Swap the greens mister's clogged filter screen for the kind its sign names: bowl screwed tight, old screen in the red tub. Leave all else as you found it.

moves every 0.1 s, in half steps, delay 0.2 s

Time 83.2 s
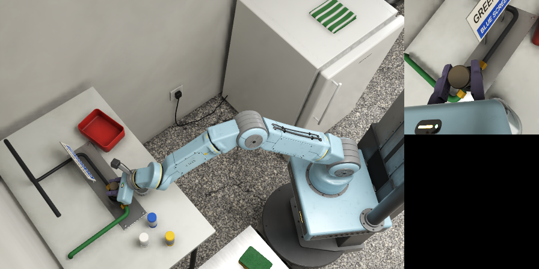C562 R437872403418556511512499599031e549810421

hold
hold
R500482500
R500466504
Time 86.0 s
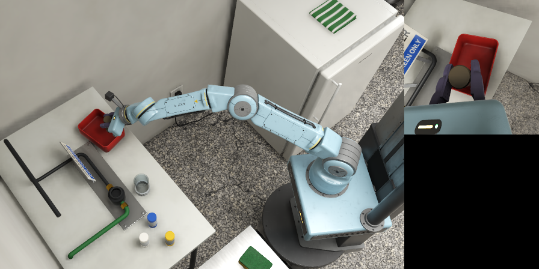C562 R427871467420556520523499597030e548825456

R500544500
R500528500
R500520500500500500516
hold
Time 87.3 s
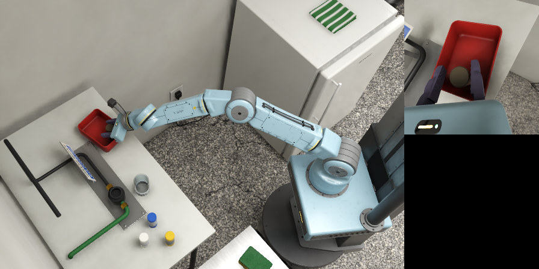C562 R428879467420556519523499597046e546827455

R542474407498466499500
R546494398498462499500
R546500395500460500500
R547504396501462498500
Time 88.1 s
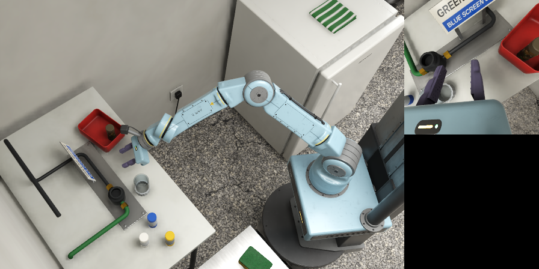C562 R446870428421557478473499596046e557808459

R549504393499462497506
R550504395499462497500
R549504397500462500500
R548504394500462500500
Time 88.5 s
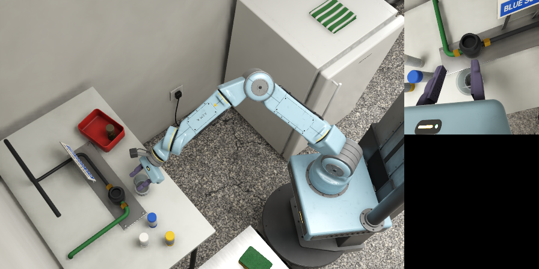C562 R458871403432558455444499583052e557814467

R545504404498464499500
R536502426498472499500
R525500450500482500500
R512500474500492500500
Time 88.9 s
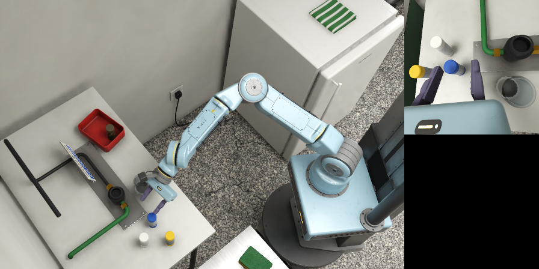C562 R467871385444558440426499568052e554822468

hold
hold
hold
R494516494501500498500
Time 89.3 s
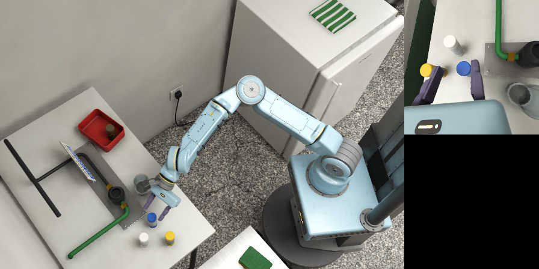C562 R470871380447558437423499564052e552825468

R488536489
R485556481
R489562478
R498548483
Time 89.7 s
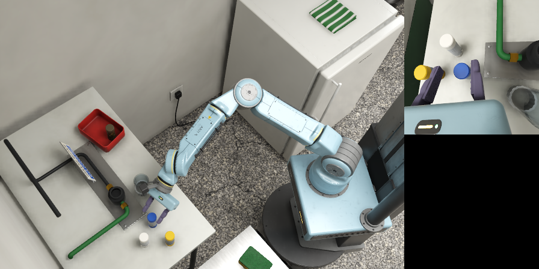C562 R468876378448558438423499564052e551827466

R504530489
R506512494
hold
hold
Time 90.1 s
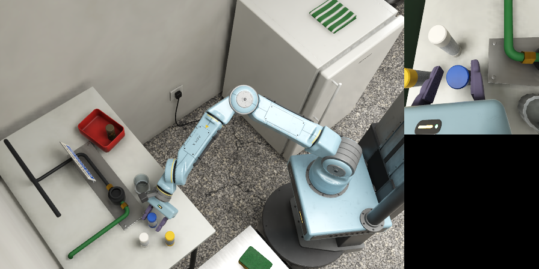C562 R468886375448558438423499564052e548830461

hold
R500500500500500500475
hold
hold
hold
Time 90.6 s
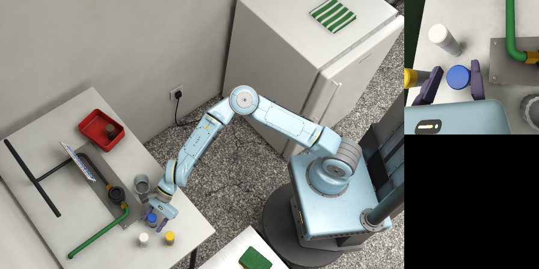C562 R468886375448558438423499564046e548830461

R500500500500500500493
hold
hold
hold
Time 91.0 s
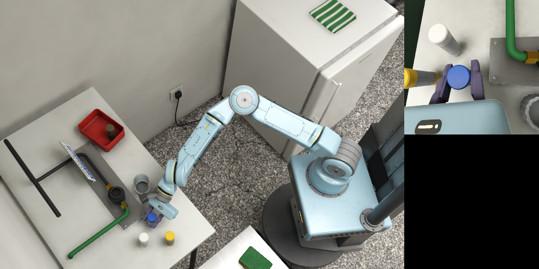C562 R468886375448558438423499564030e548830461

R499482502
R498460504
R489434517500504500500
R478420531500510500500
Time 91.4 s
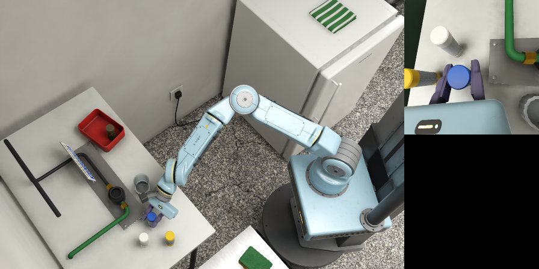C562 R468883375448558438423499564030e548830462

R466422554500518500500
R455436571500524500500
R444448581500528500500
R443456585500530500500
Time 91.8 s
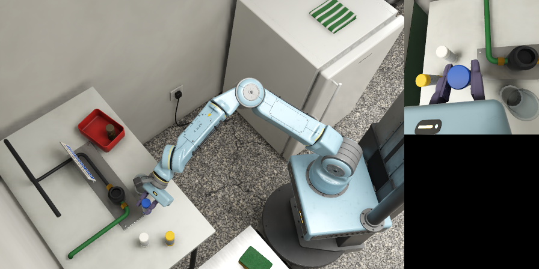C562 R462867383442558443429499571030e551823464

R445478584502530501500
R449498577502526501500e500500500
R467520548500516500500
R486532522500508500500
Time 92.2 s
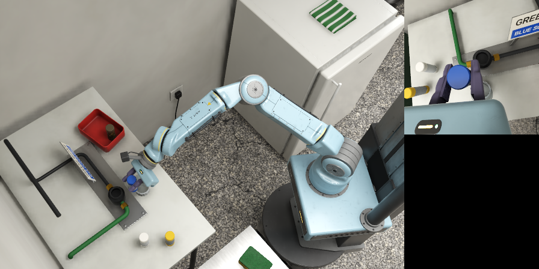C562 R450860401431558457446499584030e554818464

R498524504
hold
hold
hold
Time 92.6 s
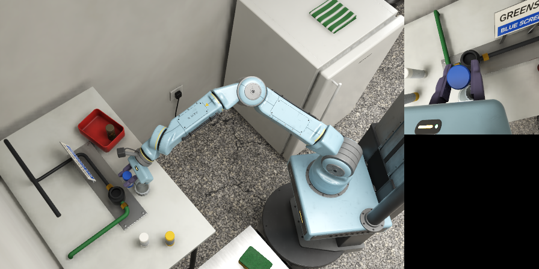C562 R447865406429558461451499587030e553820464

R484500491
R467500485
R453504474
R447506471
